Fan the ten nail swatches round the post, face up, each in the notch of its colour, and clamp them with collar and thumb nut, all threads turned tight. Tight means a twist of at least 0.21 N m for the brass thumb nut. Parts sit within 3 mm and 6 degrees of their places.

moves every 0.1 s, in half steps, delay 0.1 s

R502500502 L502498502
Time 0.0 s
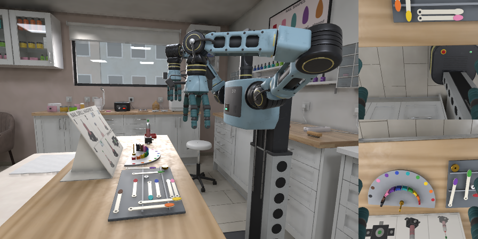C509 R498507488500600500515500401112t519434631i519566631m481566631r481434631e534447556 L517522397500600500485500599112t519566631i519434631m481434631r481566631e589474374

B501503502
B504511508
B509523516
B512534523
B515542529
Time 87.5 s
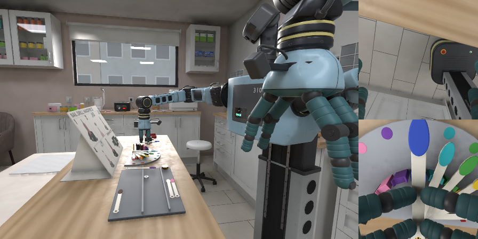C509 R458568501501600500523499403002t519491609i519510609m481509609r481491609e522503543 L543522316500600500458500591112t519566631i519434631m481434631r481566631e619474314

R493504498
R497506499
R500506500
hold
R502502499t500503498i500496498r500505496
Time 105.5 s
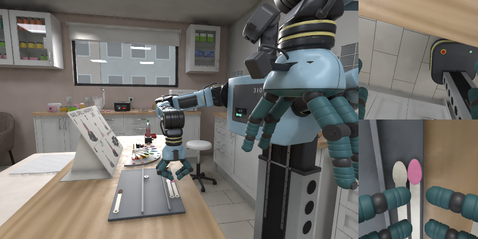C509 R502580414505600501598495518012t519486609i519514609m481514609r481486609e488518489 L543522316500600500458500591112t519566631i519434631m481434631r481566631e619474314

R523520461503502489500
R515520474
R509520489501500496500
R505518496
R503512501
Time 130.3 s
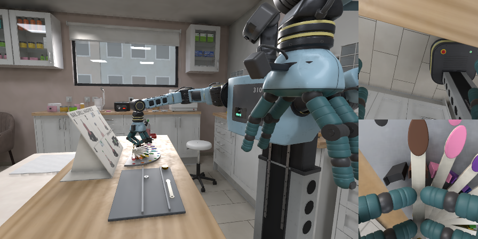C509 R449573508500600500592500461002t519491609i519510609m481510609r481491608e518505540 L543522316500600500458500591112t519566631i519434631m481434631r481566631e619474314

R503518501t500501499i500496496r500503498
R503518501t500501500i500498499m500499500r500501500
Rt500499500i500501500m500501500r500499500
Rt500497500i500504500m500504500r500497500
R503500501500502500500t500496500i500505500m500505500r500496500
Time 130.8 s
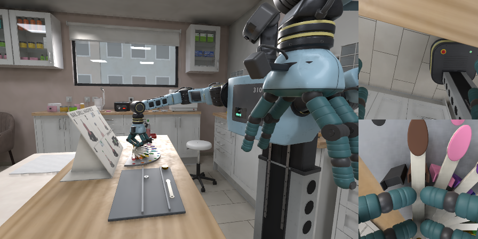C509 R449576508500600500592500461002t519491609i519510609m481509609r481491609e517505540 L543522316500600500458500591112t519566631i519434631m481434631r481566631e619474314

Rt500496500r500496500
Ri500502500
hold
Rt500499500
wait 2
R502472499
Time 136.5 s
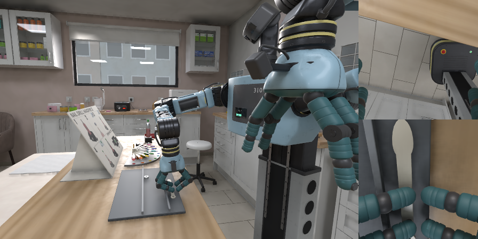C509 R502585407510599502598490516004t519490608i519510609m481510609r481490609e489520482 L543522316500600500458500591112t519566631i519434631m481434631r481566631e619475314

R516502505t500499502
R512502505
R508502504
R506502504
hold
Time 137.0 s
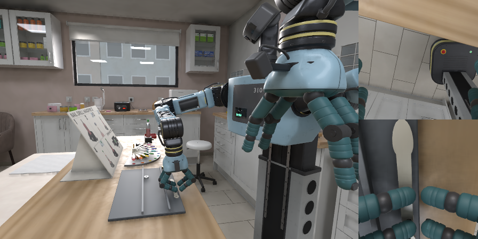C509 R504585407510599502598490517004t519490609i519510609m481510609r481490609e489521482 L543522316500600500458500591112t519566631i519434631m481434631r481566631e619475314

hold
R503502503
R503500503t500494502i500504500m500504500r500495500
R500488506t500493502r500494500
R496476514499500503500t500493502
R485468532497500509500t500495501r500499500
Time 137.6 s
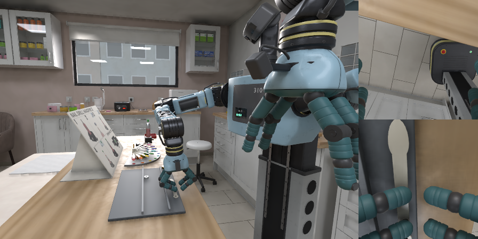C509 R504583408510599502598490517013t519484611i519513609m481514610r481485609e489520483 L543522316500600500458500591112t519566631i519434631m481434631r481566631e619475314

R478468549497500516500t500501499
R475472554497500516500
R477478547498500513500
R485486532
hold
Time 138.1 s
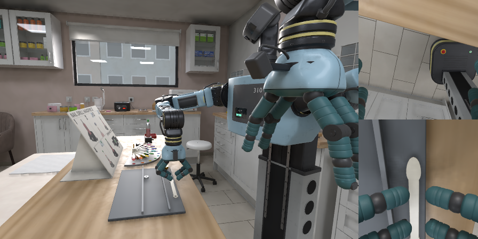C509 R500578416501600499599499517013t519485610i519514609m481514610r481486609e488517491 L543522316500600500458500591112t519566631i519434631m481434631r481566631e619475314

R498498507501500502500
hold
hold
hold
R504506480503500501500t500501500m500499500
R506514458
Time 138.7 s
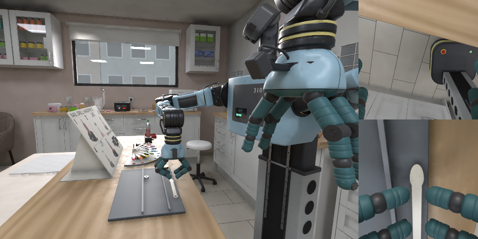C509 R499578417500600500599500517013t519485610i519514609m481514610r481486609e489516493 L543522316500600500458500591112t519566631i519434631m481434631r481566631e619475314

R507520443503502501500
R509522443503502501500
R507522458
R507524475
R503524491
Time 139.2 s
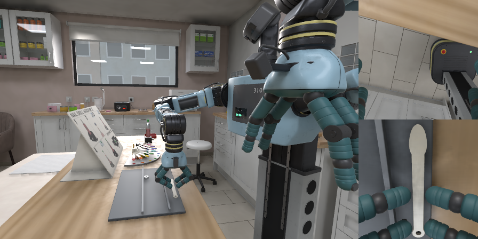C509 R500583407500600502599500516012t519486610i519514609m481513609r481486609e488519481 L543522315500600500458500591112t519566631i519434631m481434631r481566631e619475314

R501522497
R500516500
R501508502
hold
Rt500506500i500495500m500495500r500504501
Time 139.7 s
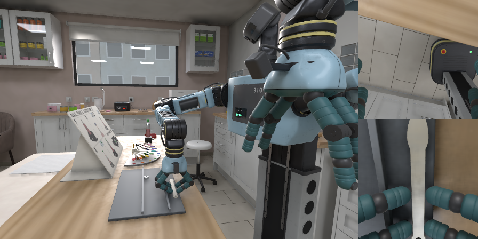C509 R501586406499600502599500516012t519486610i519514609m481513609r481486609e489521480 L543522316500600500458500591112t519566631i519434631m481434631r481566631e619475314

hold
Rt500506500i500495500m500495500r500505501
Rt500501499i500499499m500499499r500501499
Rt500502498i500497498m500497498r500502498
Rt500502497i500496497m500497497r500503497
hold
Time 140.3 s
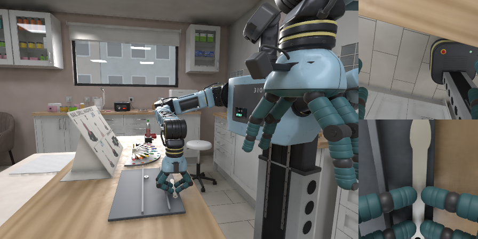C509 R501585406499600502599500516003t519491609i519510609m481509609r481490609e489521480 L543522316500600500458500591112t519566631i519434631m481434631r481566631e619474314

Rt500503498m500496497r500504498
Rm500496498
Ri500496498
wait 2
R501482502 L494504521511498507500t500488500i500512500m500512500r500488500
R501460502500502500500 L489510537521496514500
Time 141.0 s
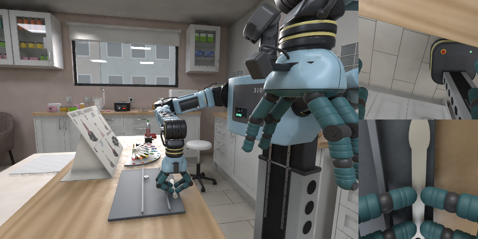C509 R501586406499600502599500516002t519491609i519510609m481509609r481491608e489521480 L543522316500600500458500591112t519566631i519434631m481434631r481566631e619474314

R497440499500512500500e493470498 L483516552532494521500t500489500i500511500m500511500r500489500
R497432497500526500500 L481518559536492526500t500489499i500511499m500511499r500490499
R494436496500550500500 L480518563540492527500t500489500i500511500m500511500r500489500
R494444494500572500500 L479520566541490529500t500489500i500511500m500511500r500489500
R491452492500586500500 L477520566541492529500t500488500i500512500m500512500r500488500
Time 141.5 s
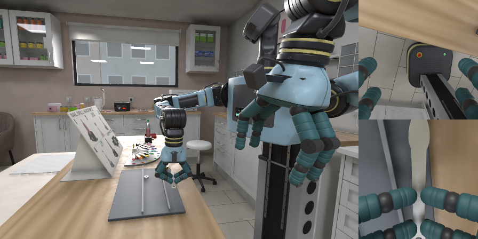C509 R500574405500600502600500498002t519491609i519510609m481509609r481491608e488516480 L539525326484596522456474586076t519545631i519453631m481453631r481548631e624486311

R491454492500594500500 L478520568541492529500t500488500i500511500m500511500r500489500
R489454491500596500500 L477520566542492526500t500488500i500511500m500511500r500489500
R489456491498598501500e498484492 L478520568543492528500t500488500i500512500m500512500r500488500
R489456491498598501500i500496497m500495497r500502499 L478522568543492528500t500488500i500512500m500512500r500488500
R491456490498598501500 L478522568541492529500t500495500i500512500m500512500r500488500
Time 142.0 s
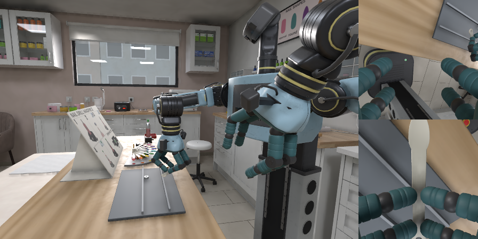C509 R498565403500600501578500438002t519491609i519510609m481509609r481491608e487513478 L533529339465582546460443572042t519527631i519469631m481469631r481531631e627505310

R489456491500598500500 L478522568540490527500t500495500i500506500m500506500r500494500
R489456491500598500500 L477522566540490527500i500506500m500506500r500494500
R489456491500598500500 L477522566541492529500t500493498i500508497m500508497r500492497e517590532
R489456491498598501500 L478522568541492529500t500499500i500502500m500502500r500498500e519588538
R490456488498596501500 L480522567541492529500r500499500
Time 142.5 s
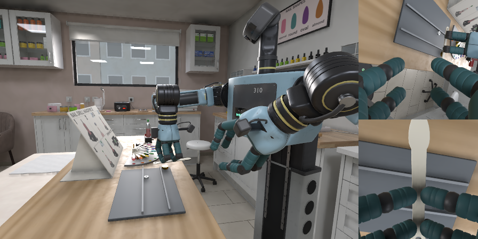C509 R495557401501600501528500404002t519491609i519510609m481509609r481491609e487511476 L528533351450561561468421552024t519520631i519480631m481480631r481521631e629522314

R491456490501596502500 L480522567543490528500
R489456491501598502500 L478522568541490529500
R489456491501598502500e500480487 L477522566541490529500
R489458491498594501500e500476487 L477522566540492527500
R491460492498584501500e499458490 L477524566540492527500
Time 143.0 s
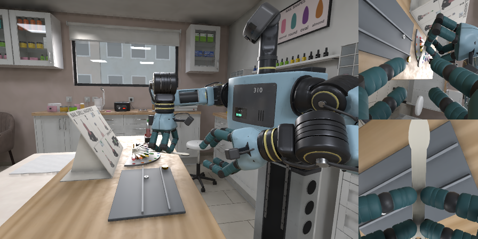C509 R493549399500600500462501408002t519491609i519510609m481509609r481491609e487508473 L523537365436530571483405526024t519520631i519479631m481479631r481520631e633539324

R494472496500560500500e498464494 L478522564535492524500
Re499472498 L482518556530492522500
Rt500503499m500495496 L489512539521494514500
L495506523
hold
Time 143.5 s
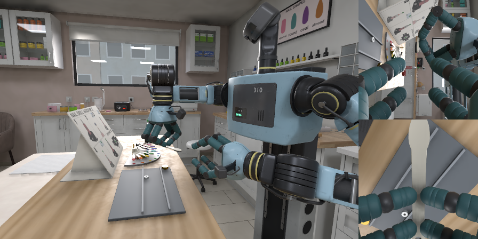C509 R492544397500600500429501429002t519491609i519510609m481509609r481491609e487502472 L519541376430502571499400502024t519520631i519479631m481479631r481520631e633553338

hold
hold
hold
hold
hold
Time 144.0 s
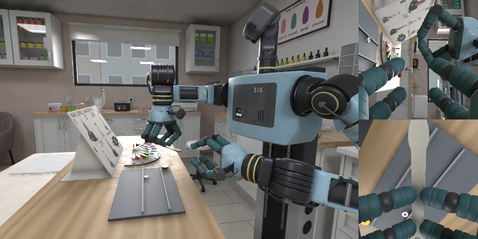C509 R492544397500600500429500429002t519491610i519509608m481509608r481490609e487502472 L518541377429500571500400500024t519520631i519479631m481479631r481520631e633554340

R501500502500502500500 L503498503
hold
hold
hold
L494500513
L482500523
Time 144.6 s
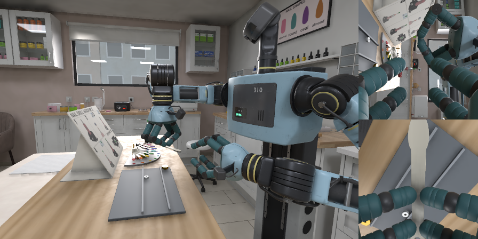C509 R492544397500600500429501430002t519491610i519509608m481509608r481490609e487502472 L518541377429500571500400500024t519520631i519479631m481479631r481520631e633554340

L472500532
L467500536
Rt500504497i500497499m500496498 L466500538
L468500538
L471498534
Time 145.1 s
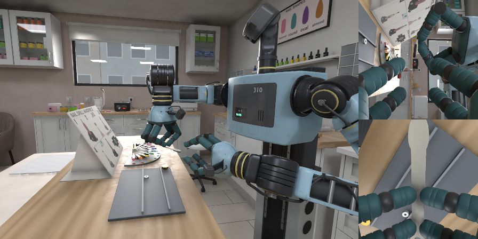C509 R492544397500600500429501430002t519491610i519509608m481509608r481490609e487502472 L513541383430500571500400500024t519520631i519479631m481479631r481520631e627556338

L476498529
L483498520
hold
hold
Lt500495500i500506500m500506500r500495500
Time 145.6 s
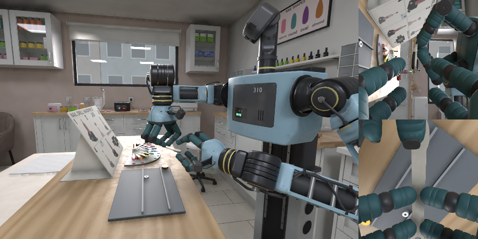C509 R492544397500600500429501430002t519491610i519510609m481509609r481490609e487502472 L508541387430500571500400500024t519520631i519479631m481479631r481520631e621557338

hold
Lt500495500i500506500m500506500
Lt500495500i500506500m500506500r500495500
Lt500495500i500506500m500506500r500495500
Lt500494500i500506500m500506500r500495500
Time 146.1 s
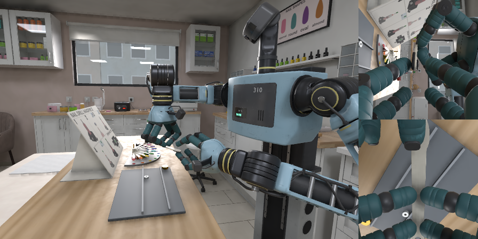C509 R492544397500600500429501430002t519491610i519510609m481509609r481490609e487502472 L508541388429500571500400500012t519514631i519486631m481486631r481515631e621557337

Lt500494500i500500499m500506500r500495500
Lt500494500m500506500r500495500
Lt500495500i500499499r500495500
Lr500495500
Lt500496498i500508498m500506497r500495498
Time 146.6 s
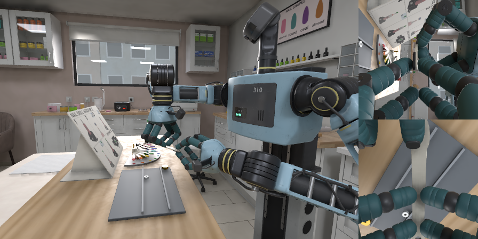C509 R492544397500600500429501430002t519491609i519510609m481509609r481491609e487502472 L508541388429500571500400500002t519505632i519487631m481493632r481507632e621557337

Lt500493496i500514495m500512493r500489494
Lt500491494i500518492m500517490r500485491
hold
Lt500490495i500517492m500516492r500485492
Rt500503498i500497498m500497497
Rt500501499i500499499m500499499r500501499 Li500516493
Rt500499500i500501500m500501500r500499500 L503500501
Rt500496500i500504500m500503500r500496500
Rt500494500i500506500m500506500r500494500
Rt500493500i500507500m500507500r500493500
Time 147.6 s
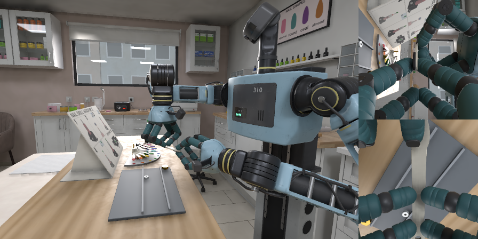C509 R492544397500600500429501430004t519490609i519511609m481510609r481490609e487502472 L508541388429500571500400500000t519504630i519489631m481495631r481506630e621557337

Rt500495500
Ri500502500
R503496501
R503482501
R503468501
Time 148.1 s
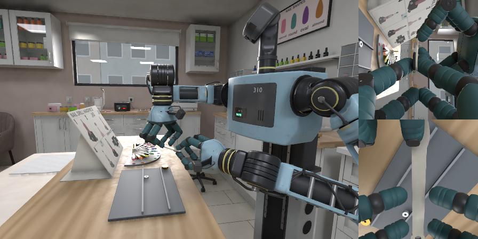C509 R492544397500600500429501430018t519483609i519517609m481517609r481483609e487502472 L508541388429500571500400500000t519504630i519489631m481495631r481506630e621557338

R503460501
R504462501e502472499
R503472501e501480497
R503484501e501488497
Re501492502
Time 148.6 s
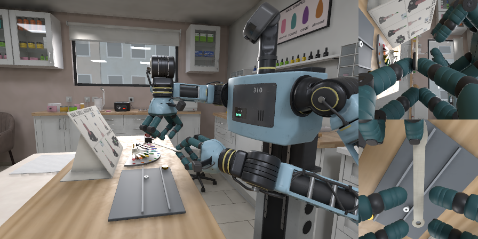C509 R492537397500600500429500430018t519483609i519517609m481517609r481483609e487498472 L508541388429500571500400500000t519504630i519489631m481495631r481506630e621558337

hold
hold
hold
L501500502495500504500
L501500502492500509500
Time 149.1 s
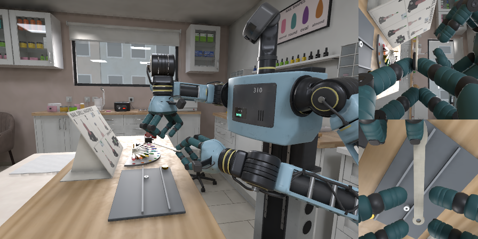C509 R492537397500600500429500430018t519483609i519517609m481517609r481483609e487497472 L508541388429500571500400500000t519504630i519489631m481495631r481506630e621558337

L501502502483500518500
L501504502475500527500
L500508500463500537500
L500510500454500546500
L499512498445500558500
